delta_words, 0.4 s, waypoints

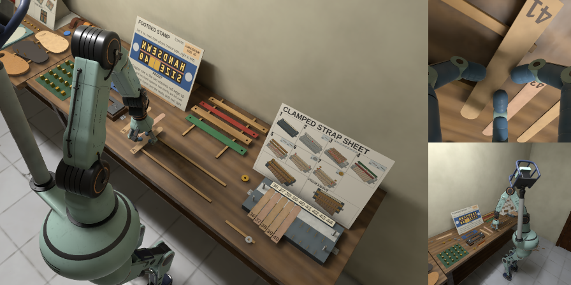R -289 1108 879, 0 100 1, -77 0 64, 29, tips 0 -25 133, 18 11 132, -18 11 132. Base. Camera 1954, 0 79 61, 100 0 0

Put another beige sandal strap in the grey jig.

R right 10 up 49 near 8 tipaway 0 close 15t500503498i498498499m502498499
